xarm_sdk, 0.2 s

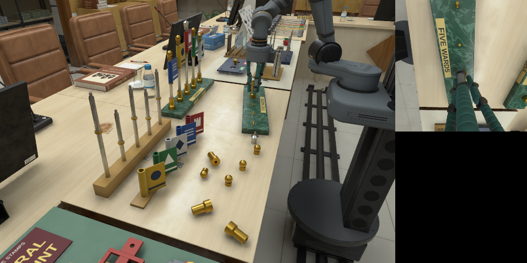R 464 41 64, 0 -1 -100, 63 77 -1, 27. Base. Camera 305 1204 535, 29 -81 -52, -94 -35 0
arm.set_servo_cartesian([464.3, 41.0, 63.8, -179.4, 0.4, 140.6])
arm.set_gripper_position(176)
base.move(0.0, 0.0, 0.0)

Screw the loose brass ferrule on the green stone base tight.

arm.set_servo_cartesian([464.1, 41.3, 63.8, -179.4, 0.2, 149.2])
arm.set_gripper_position(110)
base.move(0.0, -0.1, 0.0)
